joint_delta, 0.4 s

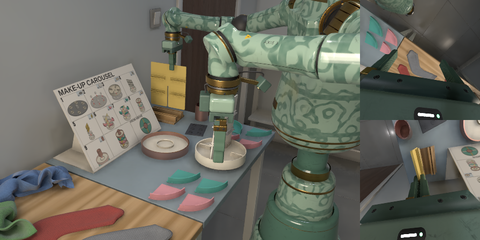R joints 59 47 -43 66 103 -121 68, 526 -445 1013, -1 0 -100, 32 95 0, 3. L joints 121 87 -122 125 121 -103 69, 328 400 1082, -1 -1 -100, 0 100 -1, 110. Torso joints 430. Base. Camera 353 1115 1440, 8 -91 -40, -99 -10 3

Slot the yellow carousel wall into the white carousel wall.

R527542476652630391503497
